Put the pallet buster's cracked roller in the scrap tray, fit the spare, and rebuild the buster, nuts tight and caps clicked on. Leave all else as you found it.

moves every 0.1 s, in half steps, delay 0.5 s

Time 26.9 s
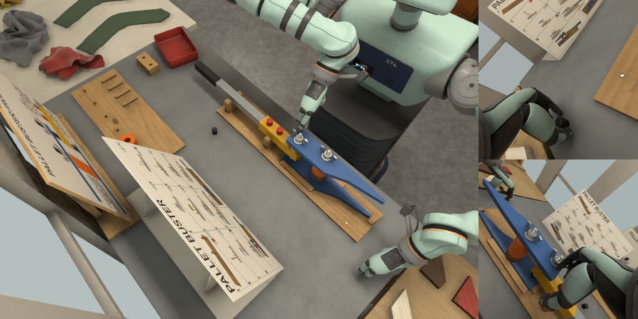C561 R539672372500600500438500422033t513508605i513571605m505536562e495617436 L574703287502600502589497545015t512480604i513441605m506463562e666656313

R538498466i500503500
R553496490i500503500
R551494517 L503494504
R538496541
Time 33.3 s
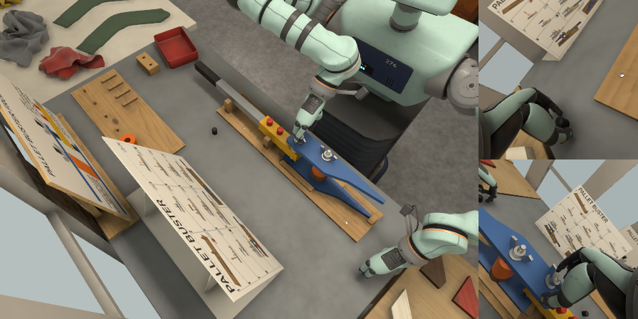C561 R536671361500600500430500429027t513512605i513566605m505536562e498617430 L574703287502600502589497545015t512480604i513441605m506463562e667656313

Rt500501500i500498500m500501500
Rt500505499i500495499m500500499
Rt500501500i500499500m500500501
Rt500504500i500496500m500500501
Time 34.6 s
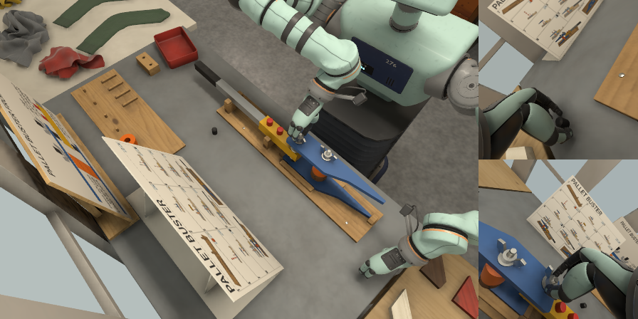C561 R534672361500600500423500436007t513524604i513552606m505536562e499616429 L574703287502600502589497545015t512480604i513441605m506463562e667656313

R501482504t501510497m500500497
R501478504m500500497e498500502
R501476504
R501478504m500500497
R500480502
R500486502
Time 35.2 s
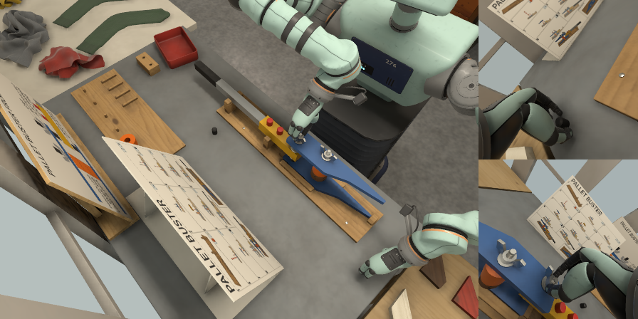C561 R534671361500600500423500436006t513525604i513551605m505537560e500616429 L574703287502600502589497545015t512480604i513441605m506463562e667656313

Rm500500498
hold
hold
R501486504t501509498m500501499 L501484504
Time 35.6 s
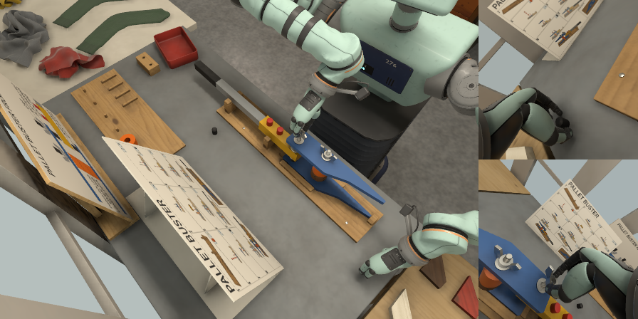C561 R534667361500600500423500436006t513526604i513551605m505537557e500615430 L574703287502600502589497545015t512480604i513441605m506463562e667656313

R497474505 L501468504
R475468508500502500500 L501452504m500500501
R449470513500504500500i501492498 L501436504
R424486519500506500500 L498418502
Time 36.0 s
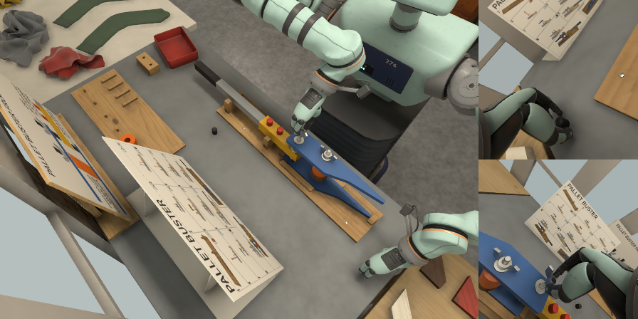C561 R534665361500600500423500436006t513526604i513551605m505537554e500614430 L574703287502600502589497545015t512480604i513441605m506463562e667656313

R408504521500508500500 L499404504
R402512520500508502500t501508498 L499398510
R402512520500508502500 L497398519t500502500i500499500
R404514522500508500500 L492410542500496500500
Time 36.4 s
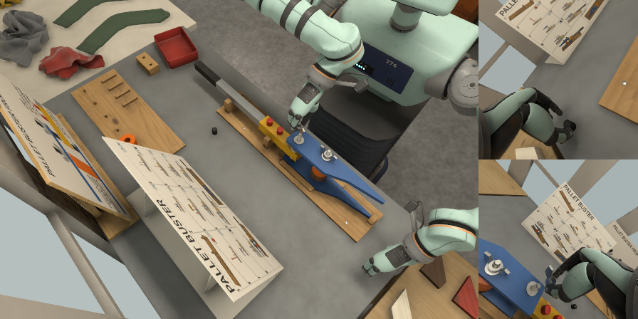C561 R530660361500600500422500437006t513525604i513551605m505538553e500612432 L574696287502600502589498545015t512480604i513441605m506463562e667653313

R406520521498508500500 L486430569500492500500t500503501i499497500
R414536518498508502500 L480454588498492500500
R428556516500508502500 L478474598498490500500t500503500i500497500
R449576511 L476486600500490500500t500503500i500497500
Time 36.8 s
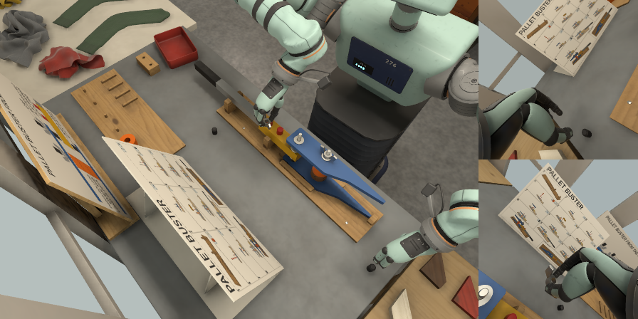C561 R510662365500600500419500441006t513526604i513551605m505538553e493615444 L574675288502600502589498545015t512480604i513441605m506463563e665646313

R471588506 L476488600500490502500t500501500i500499500
R488592504 L476490602500490502500t500503500i500497500
R499590504 L478490602502490500500i500498500
R503576504 L478488602502490500500t500504500i500496500
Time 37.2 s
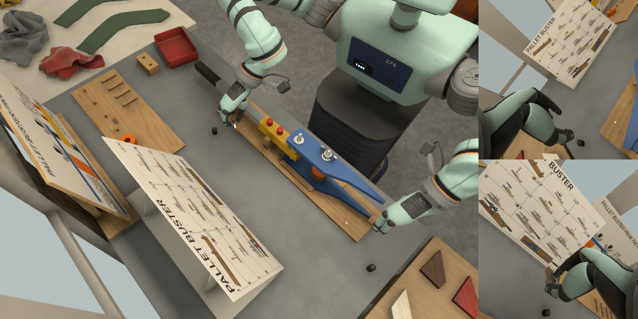C561 R490669369500600500416500446006t513526604i513551605m505538553e488621453 L571662304501600501586499550020t512483605i512438605m506463563e662640313

R502556502 L476488602500490502500t500502500i500499500
R502536502 L478490602500490502500t500504500i500497500
R500520502 L480492598500490500500t500502500i500498500
R500512502 L483506581500492500500t500503500i500497500
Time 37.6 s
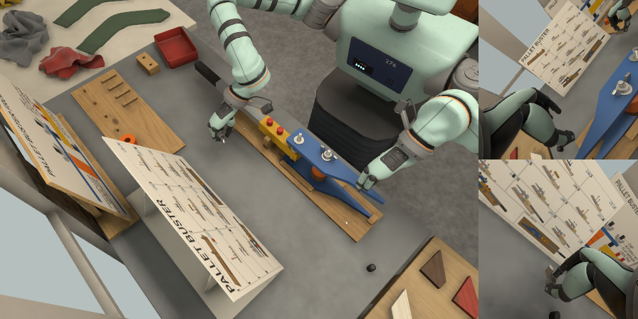C561 R484692370500600500415500448006t514526604i513551605m505538553e483633454 L565660329501600500581499558025t512486605i512435605m506463563e650633312

R502508502t500506498i501493498 L486522561500494502500t501502500
R502504500t500502499i500498499 L495526533
R502500500t500499500i500501500 L499524510502500500500
Rt500499500i500501500 L502514502
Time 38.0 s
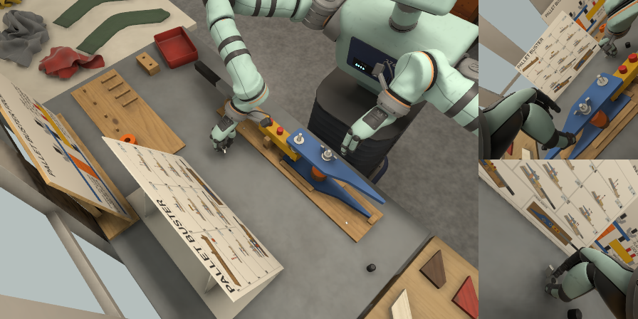C561 R484701370500600500415500448006t514526604i513551605m505538553e482637452 L560659348500600500577500564029t512489605i512432605m506463563e637625314

Rt500498500i500502500
Rt500498500i500502500
Rt500495500i500506500m500500501
Ri500506500m500501503
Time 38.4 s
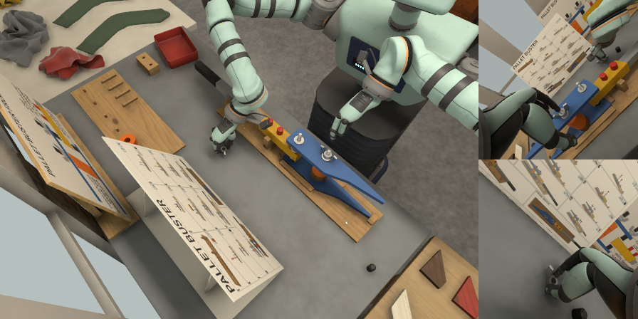C561 R483703370500600500415500447007t513525604i513552605m505538553e482639452 L557664359500600499575501566032t513491605i512430605m506463563e625619319

Rt500496500i500505500m500498506
Rm500499506
Rm500499506
R504496499 L504498499
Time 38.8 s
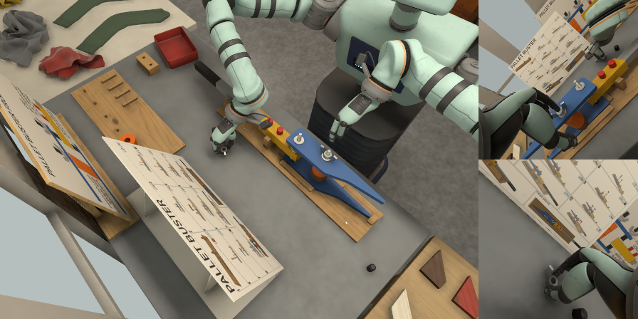C561 R484703370500600500415500447011t513523604i513554605m505538553e482639452 L557665359500600500575500566032t513491605i512430605m506463563e624620318

hold
hold
hold
L500504502
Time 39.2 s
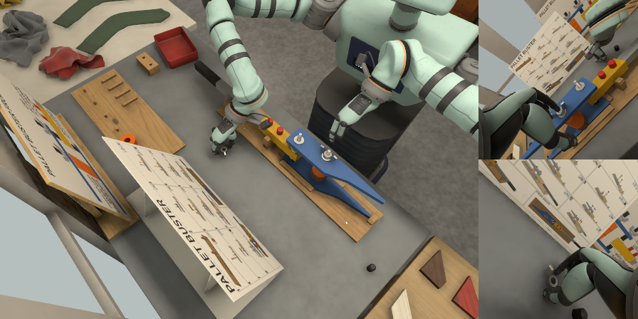C561 R484703370500600500415500447017t513519604i513560605m505537559e482639452 L557665359500600500575500566032t513492605i512430605m506463563e624620318

L500512502
L500520500
L498526502
L498522502
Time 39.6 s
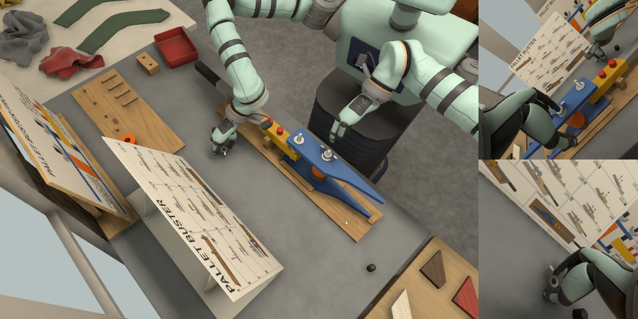C561 R484703370500600500415500447018t513518604i513561605m505537562e482639452 L558665359500600500575500566032t513492605i512430605m506463563e625620318

L498516502
L492506501
L482500499
L472496486
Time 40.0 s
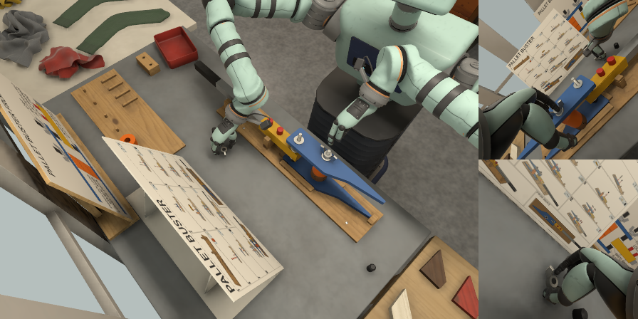C561 R484703370500600500415500447018t513518604i513561605m505537562e482639452 L557670359500600500575500566032t513492605i512430605m506463563e623623317

R502498500 L469496468i500498500e496532486
L487498453
L513498450i500496500
L540496466
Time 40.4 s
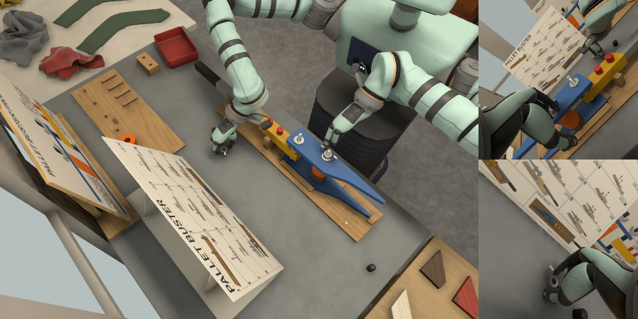C561 R484703370499600500415500447018t513518604i513561605m505537562e482639452 L555672359500600500575500566032t513492605i512431605m506463563e620624317

L557496488i500496500
L553496515
L540498537i499501500
L513496549i499504500
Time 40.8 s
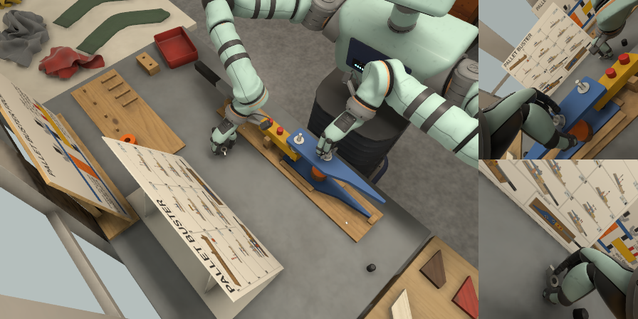C561 R484704370500600500415500448018t513518604i513561605m505537562e482639452 L551672351500600500575500566032t513492605i513431606m506463563e621629315

L487496552i499506500
L465496539i501506500
L452496521i502506500e445510508
L452498491
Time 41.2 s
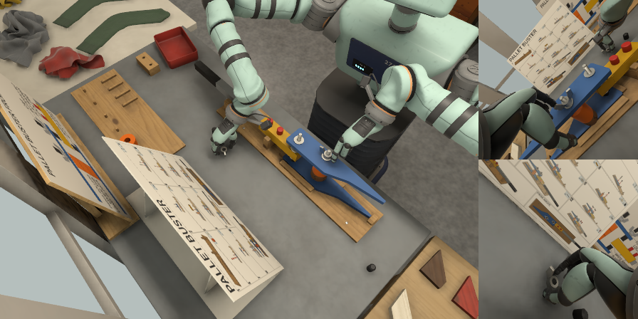C561 R484703370499600500415500448018t513518604i513561605m505537562e482639452 L561672351499600500575501566035t513492605i513424605m506463563e632629313

L463500467
L487500451i501497500
L513498448i500496500
L537498462i500496500
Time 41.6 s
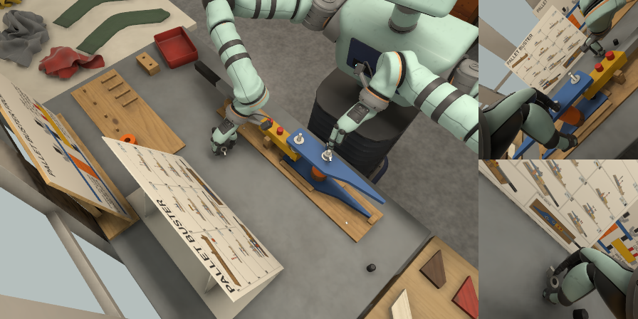C561 R484703370499600500415500447018t513518604i513561605m505537562e482639452 L556672359500600500575500567032t513492605i512432605m506463563e621624317

L552496484i499496500
L554496512i499498500
L544496536
L517496550i499503500
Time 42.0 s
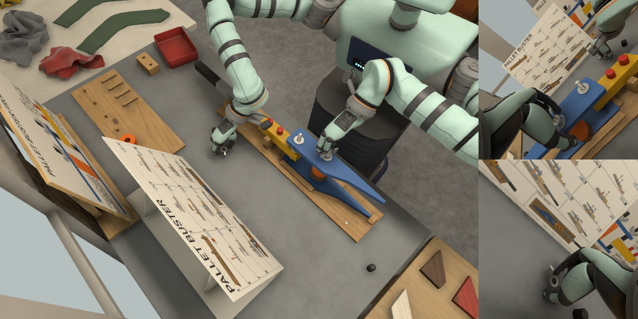C561 R484704370500600500415500447018t513518604i513561605m505537562e482639452 L551672350500600500575500566031t513492605i514433605m506463563e624629314

L489496552i499504500
L465496539i500505500
L452496521e443510510
L451498493i502502501
